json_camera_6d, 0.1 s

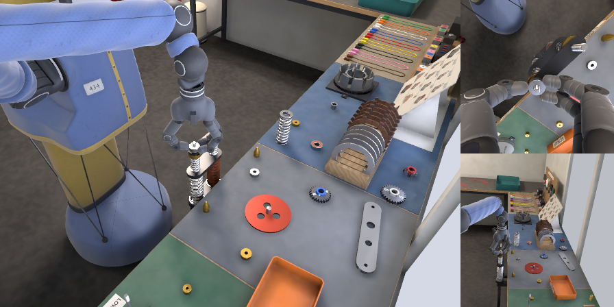R -99 -14 952, -4 73 68, 99 -4 10, 22, tips 0 -27 158, 15 18 160, -15 18 160. Base. Camera 782, 3 -73 -68
{"arm": {"position": [-0.099, -0.014, 0.952], "rotation": [-0.096, -0.685, 0.723, 0.995, -0.037, 0.096], "gripper": 0.022, "thumb": [0.000, -0.027, 0.158], "index": [0.015, 0.018, 0.160], "middle": [-0.015, 0.018, 0.160]}, "base": [0.000, 0.000, 0.000]}

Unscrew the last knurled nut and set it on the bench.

{"arm": {"position": [-0.100, -0.014, 0.953], "rotation": [-0.096, -0.685, 0.723, 0.995, -0.037, 0.097], "gripper": 0.019, "thumb": [0.000, -0.022, 0.157], "index": [0.015, 0.017, 0.159], "middle": [-0.015, 0.017, 0.159]}, "base": [0.000, 0.000, 0.000]}
